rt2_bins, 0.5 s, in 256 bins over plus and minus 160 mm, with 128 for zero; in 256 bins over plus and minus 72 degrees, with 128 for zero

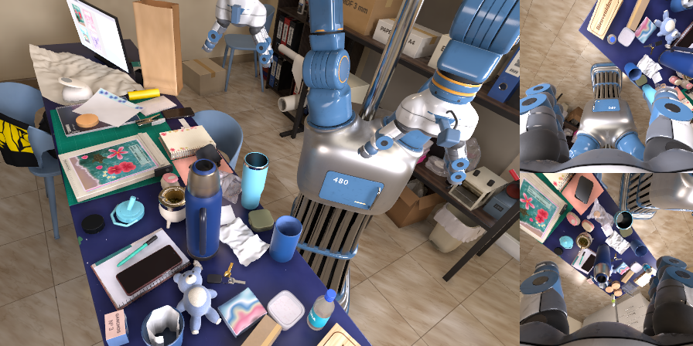R 271 -390 531, 0 0 -100, 0 100 0, 115, tips 0 -72 116, 15 70 117, -15 70 117. L 516 -20 510, 0 0 -100, 0 -100 0, 115, tips 0 72 116, 15 -71 117, -15 -71 117. Camera 973 -212 800, -75 -9 -66, -22 97 13

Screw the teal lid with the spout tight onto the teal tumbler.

0 135 115 116 128 127 114 42 128 137 128 128 118 128 128 118 128 116 118 119 122 136 135 14 128 123 128 128 133 128 128 133 128
